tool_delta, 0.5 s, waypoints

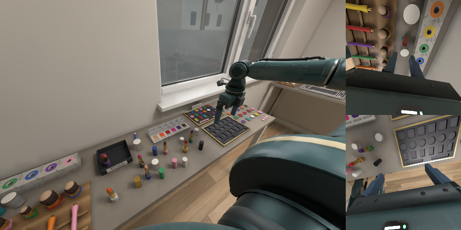R 243 313 431, 0 100 0, 84 0 54, 110. L -529 355 133, 0 100 2, -45 -1 89, 33. Base. Camera 471, 0 57 82, 100 0 0

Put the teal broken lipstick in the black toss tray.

R500500501 L525496510501501485500 B500500500
